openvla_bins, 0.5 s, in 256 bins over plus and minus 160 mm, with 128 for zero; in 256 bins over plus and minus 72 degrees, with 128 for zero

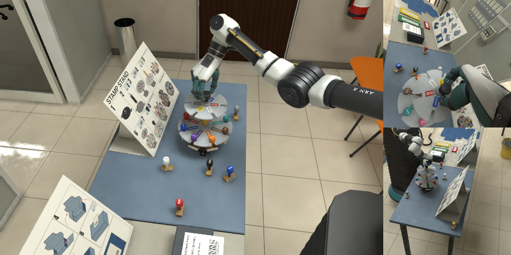R 53 -119 1010, 1 70 71, -72 50 -48, 37, tips 15 21 124, 24 73 125, 6 73 125, -10 40 66, -21 39 60. Base. Camera 888, -1 -71 -71

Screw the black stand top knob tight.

128 128 127 129 162 161 66 128 134 128 128 125 128 128 123 128 128 128 128 128 128 128 128 128 128
